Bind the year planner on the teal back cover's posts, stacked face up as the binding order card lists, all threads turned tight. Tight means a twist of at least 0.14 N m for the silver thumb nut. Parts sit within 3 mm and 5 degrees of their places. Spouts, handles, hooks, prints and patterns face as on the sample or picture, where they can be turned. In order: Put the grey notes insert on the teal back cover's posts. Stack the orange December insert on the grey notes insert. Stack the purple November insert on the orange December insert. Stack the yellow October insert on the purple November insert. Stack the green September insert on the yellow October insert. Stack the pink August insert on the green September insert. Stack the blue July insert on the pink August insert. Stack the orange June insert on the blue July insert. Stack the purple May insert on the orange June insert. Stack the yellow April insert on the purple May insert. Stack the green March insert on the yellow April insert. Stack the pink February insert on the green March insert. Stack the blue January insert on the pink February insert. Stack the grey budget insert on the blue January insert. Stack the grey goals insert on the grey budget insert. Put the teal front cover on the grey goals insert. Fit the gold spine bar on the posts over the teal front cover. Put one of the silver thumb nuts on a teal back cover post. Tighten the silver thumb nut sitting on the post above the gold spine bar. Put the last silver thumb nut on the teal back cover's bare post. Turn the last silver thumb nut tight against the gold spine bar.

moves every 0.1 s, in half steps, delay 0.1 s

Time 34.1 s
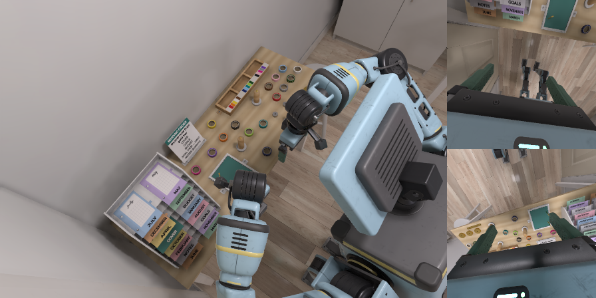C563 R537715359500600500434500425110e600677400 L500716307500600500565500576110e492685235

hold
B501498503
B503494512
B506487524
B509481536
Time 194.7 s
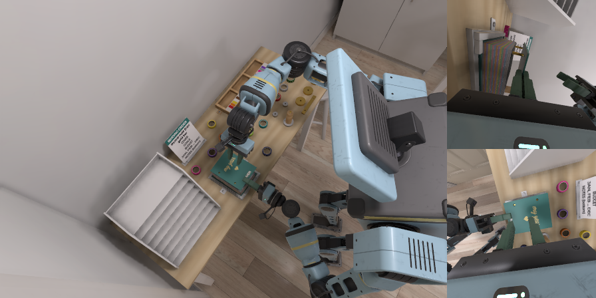C563 R488756367485597479419500559030e545704438 L495788359419500559500400499002e566793255

L500512500492500491500
L500508500493500489500
L502508501495502491500
hold
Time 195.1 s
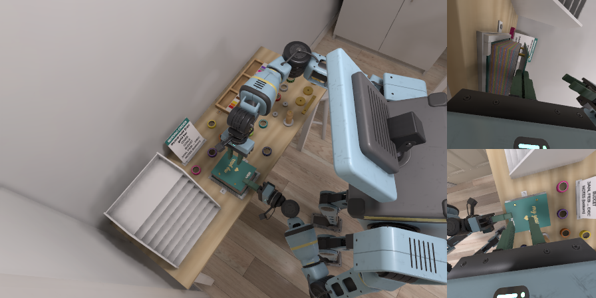C563 R488756367485597479419500559030e545704438 L495791359419505559496400503002e564792255

L500500500498500499500
hold
hold
R508502509 L500502500500500500510
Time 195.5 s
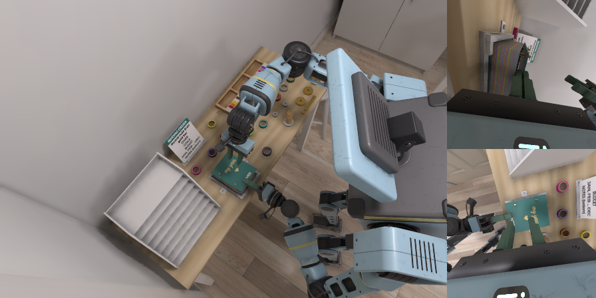C563 R488756367485597479419500559030e545704438 L495791359420509559493400505002e563792254

R521506522 L501500498500500500507
R541514542503500500500 L508504493
R560520560505500497500 L518506486
R577522576507500495500 L533504470
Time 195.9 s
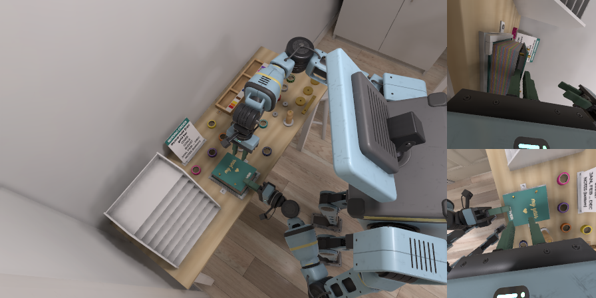C563 R494758374485597480419500559030e548704444 L496791359420508559493400505008e563792254

R587524586507500495500 L547504450500500500540
R590526589507500495500 L547502430502498504540
R592528590505500494500 L536496419507498508540
R591528592505500494500e594512569 L520498419507498508536
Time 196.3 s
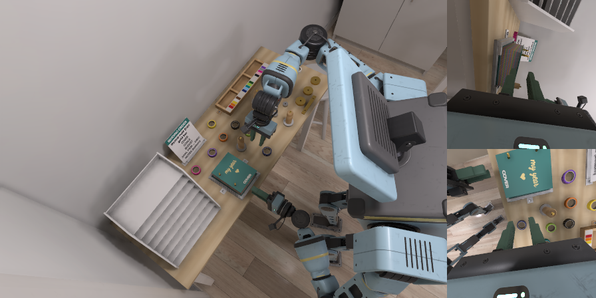C563 R512763392488598485419499559030e562707460 L505791347419506559495400503031e571791244

R589528590508500493500e597510561 L507498429505500507500
R589526590508500493500e602512552 L501498450503500505500
R589528590507500495500 L499498469502500504500
R590528593507500495500 L498500486
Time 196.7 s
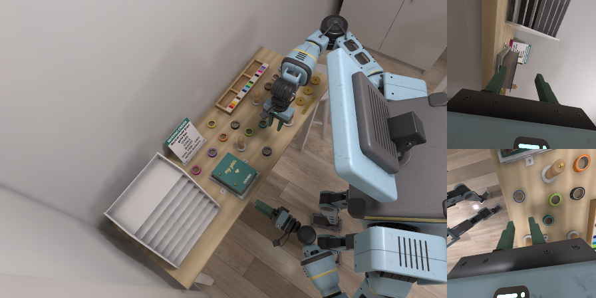C563 R532769412492599490419500559030e584710474 L507791334419501559499400500059e579786230

R591528592508500493500
R589526590508500493500
R589528590507500495500
R589530590507500495500
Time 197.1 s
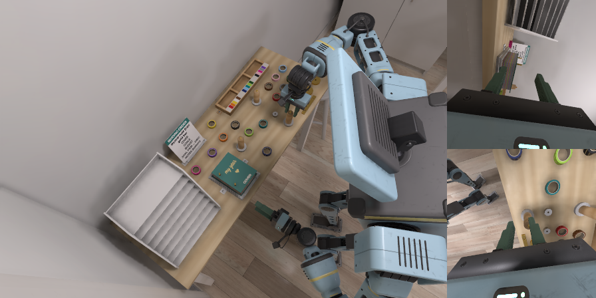C563 R551775431495600494419500559030e611715481 L507791333419500559500400500059e579785229

R588532589507502495500e632520481
R584540587508502493500e621518473
R581552581507500495500e605514470
R570556570505500497500e585508470
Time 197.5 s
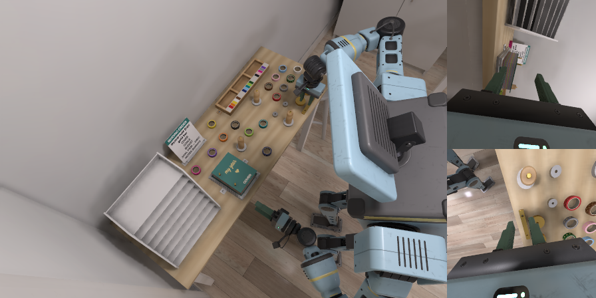C563 R570784450499600499420500560030e640719477 L507791333419500559500400500059e579786229

R557556557 L500500500
R538542540
R523528523
R510514510500500500500
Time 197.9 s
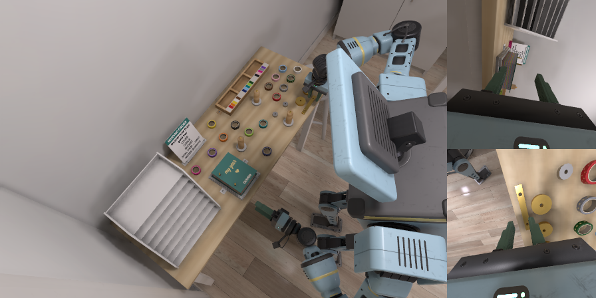C563 R581794461500600500420500560030e654720472 L507791333419500559500400500059e579786229

R503508502
hold
hold
hold
R498510503500500500496
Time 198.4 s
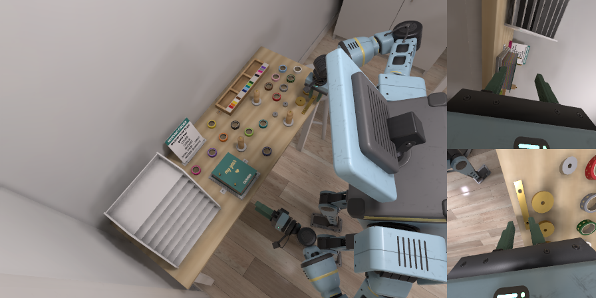C563 R581796462500600500420500560030e655720471 L507791333419500559500400500059e579786229

R498524506500498500500
R497542510
R497550510
R498544506e483506509
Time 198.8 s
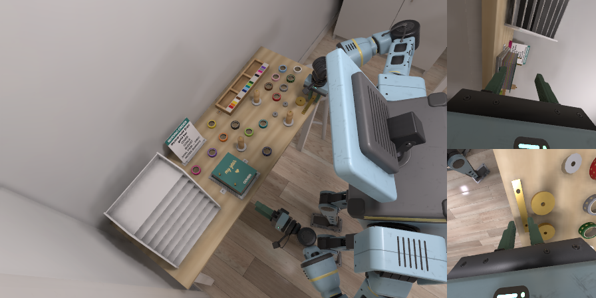C563 R581801463500600500419500559026e653719472 L507791333419500559500400500059e579786229

R500530503500500500483
R499516502
hold
hold
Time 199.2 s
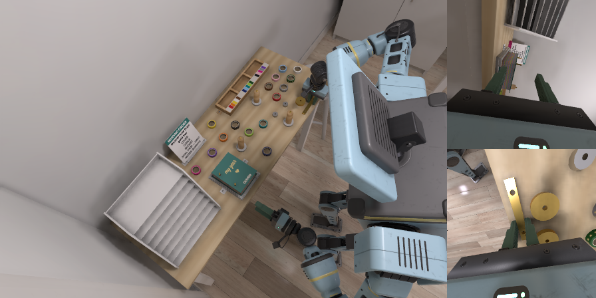C563 R581807464500600500419500559015e650720474 L507791333419500559500400500059e579786229

R500504500500500500494
R498494499
R497478498500498500500
R495448493500494500500
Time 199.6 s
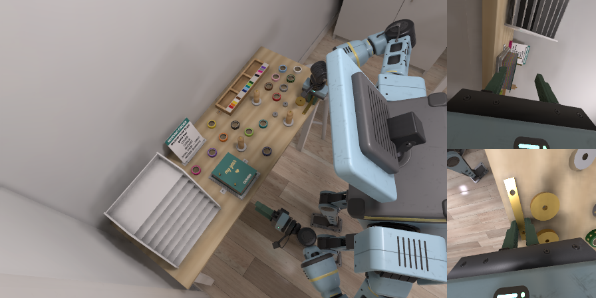C563 R580807464500600500419500559015e650720474 L507791333419500559500400500059e579786229

R490422490500488500500e517502491
R479404481500478500500e505504497
R468396470500468500500e483502505
R450406453500462500500e447498525
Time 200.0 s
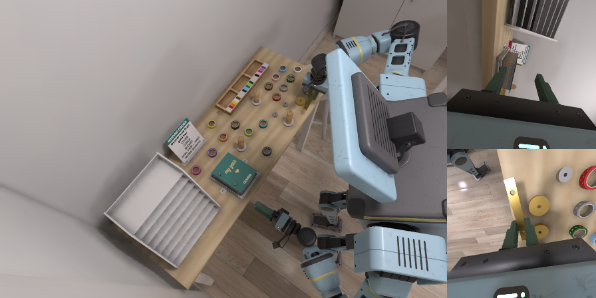C563 R578791462500600500414500551015e653720472 L507791333419500559500400500059e579786229

R434428435498462499500
R421458423498462499500
R416480416500462500500
R414496412500462500500
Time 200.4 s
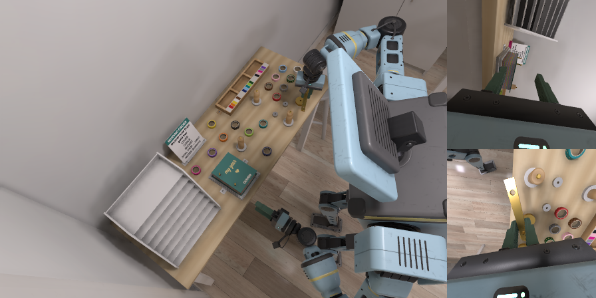C563 R565776449500600500403500525015e636718478 L507791333419500559500400500059e579785229

R412502411500462500500
R411504412499462502500
R413502414499462502500e360484477
R414502412500462500500e365484468
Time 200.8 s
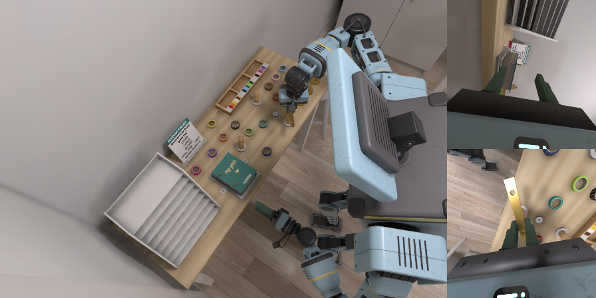C563 R546775430500600501400500496015e604715480 L506791333419500559500400500059e579785229

R414502412500462500500e371488454
R414502412500462500500e379496443
R411500412499462502500e390494436 L498498499502500501500
R413506414499462502500e398500430
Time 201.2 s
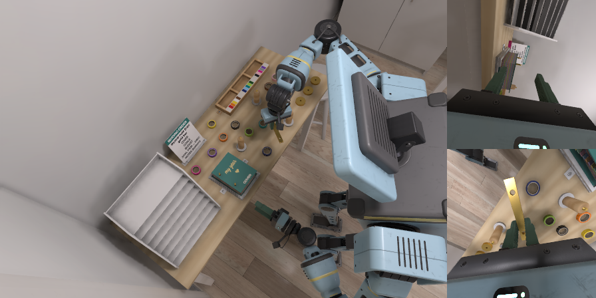C563 R527775411500600501405501468015e576712470 L506790333419500559500400500059e579785229

R413504414499462502500e407502424
R413504414499462502500e413504416
R414508415500462500500e421506410
R414516415500462500500
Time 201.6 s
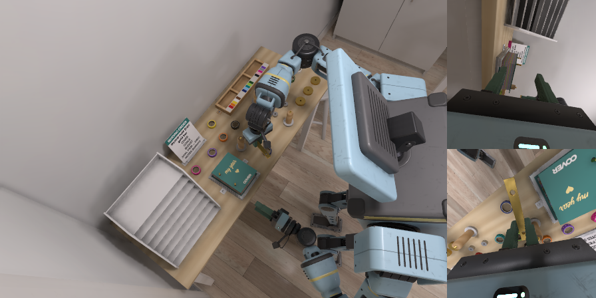C563 R509776392500600500418500443015e555712453 L506791333419500559500400499059e579786229

R416522419499464502500
R426532429499470502500
R439530442500476503500
R458524459502486501500
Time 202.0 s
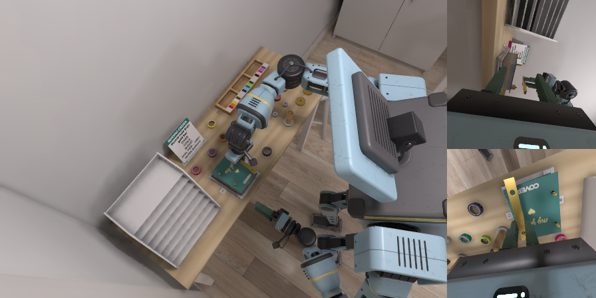C563 R491781374501600500436500424015e541716432 L506791333419500559500400499059e580786229

R475516477
R488512493
R497508500
R499504502499500502500
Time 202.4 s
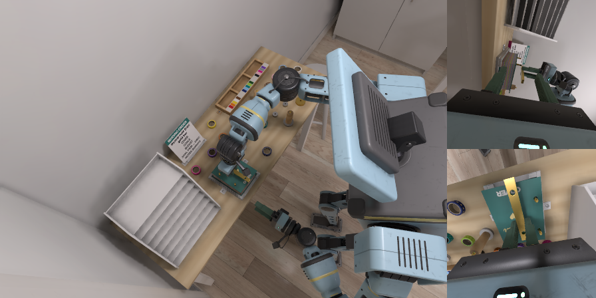C563 R485785368501600500440501420015e537719423 L506791333419500559500400499059e580786229

R500502500
hold
hold
hold
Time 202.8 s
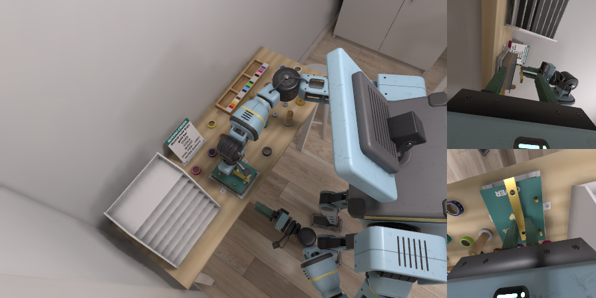C563 R485785368500600500440500420015e537720424 L506791333419500559500400499059e580786229

R488500496
R473500492
R461500485
R454500484
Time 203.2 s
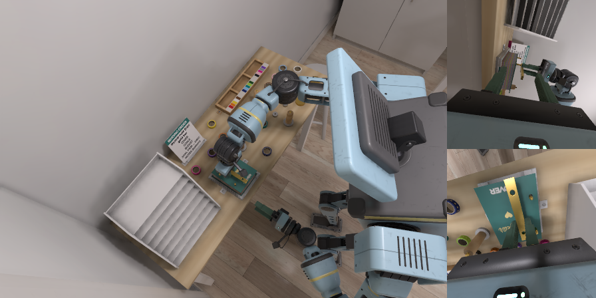C563 R481785367500600500440500420015e537720421 L506791333419500559500400499059e580786229

R463502486
R476506491
R490512497 L502500501
R497516500
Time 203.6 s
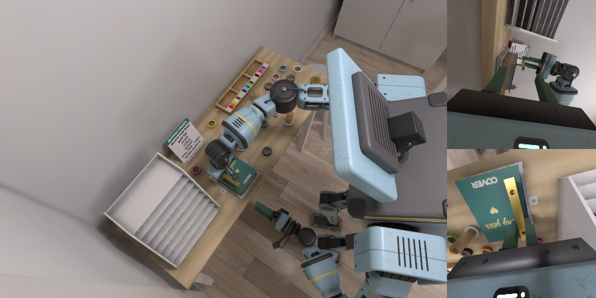C563 R474786364500600500440500420015e535721412 L506791333419500559500400499059e580786229

R499514502
R500510500
hold
R500502500
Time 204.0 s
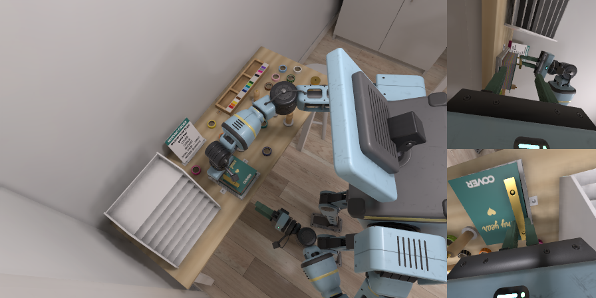C563 R474789364500600500440500420015e535723411 L507791333419500559500400499059e580786229

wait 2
R501500498
R504502498
R503508500
R500514500
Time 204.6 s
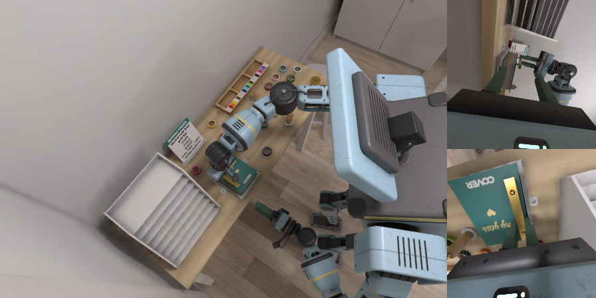C563 R474789364500600500440500420015e535723411 L507791333419500559500400499059e580786229

R500518500
R500522500
R500524500
hold
hold
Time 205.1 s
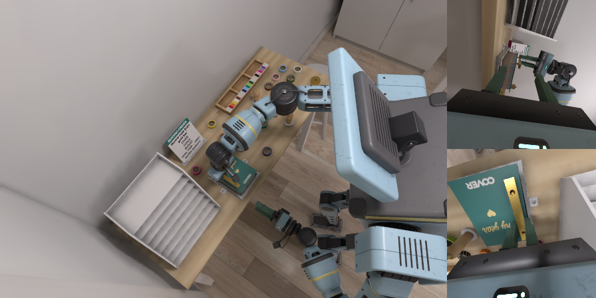C563 R474789364499600500440499420015e535723411 L507791333419500559500400499059e580786229

R500510500
R500500500
R499498502
hold
R500504500
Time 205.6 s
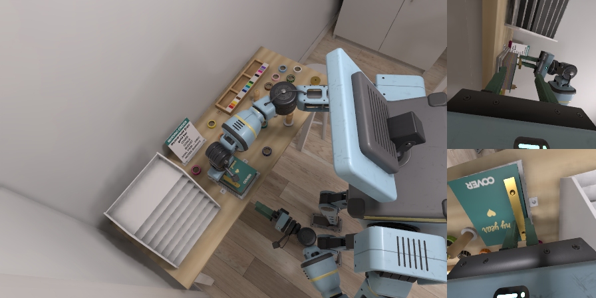C563 R474789364500600500440500420015e535723411 L506791333419500559500400499059e580786229

R500512500
R500516500
R500512500
R500506500
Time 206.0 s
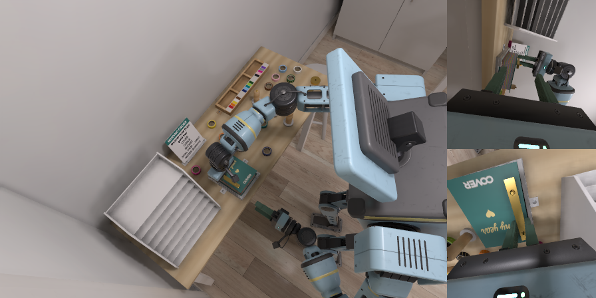C563 R474791364500600500440500420015e535724411 L507791333419500559500400499059e580786229

hold
hold
R500502500
R500500500500500500520
hold
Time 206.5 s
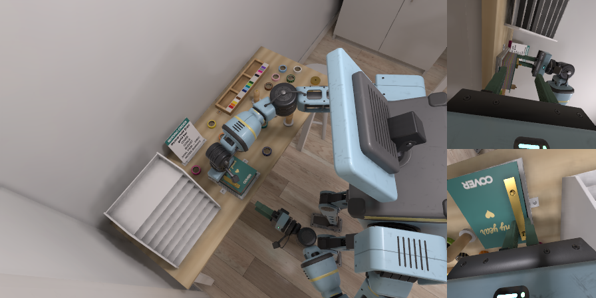C563 R474792364500600500440500420015e535725411 L507791333419500559500400499059e580786229

hold
hold
R500498500
R500488500
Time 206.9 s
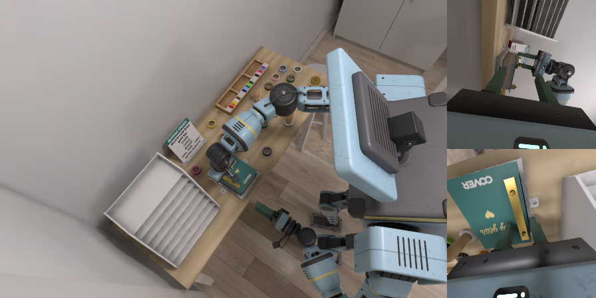C563 R474792364500600500440500420035e535725411 L507791333419500559500400499059e580786229

R500472500
R502448501
R503432505
R514436521
